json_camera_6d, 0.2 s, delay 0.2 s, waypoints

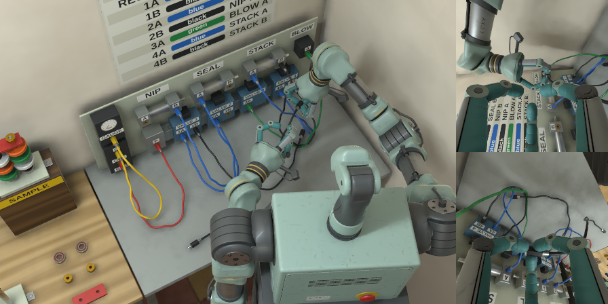R 211 -134 1832, -23 44 87, -75 49 -45, 14, tips 0 -15 130, 12 4 131, -15 7 131. L 161 -66 1726, 52 -73 44, 38 66 65, 29, tips 0 22 132, 20 -12 133, -20 -11 133. Base. Camera 1761, -1 -51 -86
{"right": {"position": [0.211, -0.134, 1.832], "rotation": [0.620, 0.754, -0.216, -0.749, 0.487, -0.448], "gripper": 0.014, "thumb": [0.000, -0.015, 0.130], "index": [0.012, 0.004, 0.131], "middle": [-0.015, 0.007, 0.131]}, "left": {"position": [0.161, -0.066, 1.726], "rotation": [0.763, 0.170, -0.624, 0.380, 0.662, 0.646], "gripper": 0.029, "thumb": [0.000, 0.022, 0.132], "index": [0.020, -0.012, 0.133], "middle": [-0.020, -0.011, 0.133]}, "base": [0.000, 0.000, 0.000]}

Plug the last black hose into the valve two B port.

{"right": {"position": [0.211, -0.134, 1.829], "rotation": [0.614, 0.760, -0.212, -0.754, 0.485, -0.443], "gripper": 0.000, "thumb": [0.000, -0.013, 0.129], "index": [0.001, 0.007, 0.125], "middle": [-0.003, 0.001, 0.122]}, "left": {"position": [0.161, -0.065, 1.723], "rotation": [0.764, 0.173, -0.622, 0.377, 0.663, 0.647], "gripper": 0.030, "thumb": [0.000, 0.023, 0.133], "index": [0.020, -0.012, 0.133], "middle": [-0.020, -0.011, 0.133]}, "base": [0.000, 0.000, 0.000]}
